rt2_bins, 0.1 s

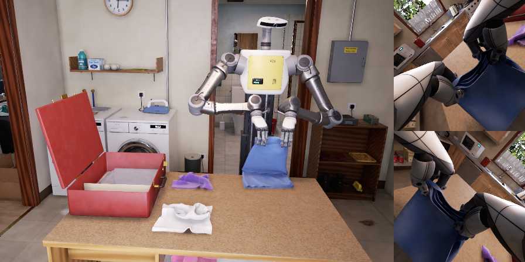R 494 -41 219, -1 1 -100, 97 24 0, 0, tips 18 48 132, 27 62 137, 7 61 136, -11 53 131. L 493 81 217, -1 0 -100, -97 24 1, 0, tips 19 -51 131, 25 -65 137, 7 -62 136, -11 -54 131. Base. Camera 2144 -264 729, -96 -8 -27, -9 100 1

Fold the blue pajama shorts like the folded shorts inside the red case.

0 133 128 123 126 132 128 255 128 128 128 128 128 128 128 128 128 128 128 128 133 128 124 129 132 128 255 128 128 128 128 128 128 128 128 128 128 128 128 128 128 128
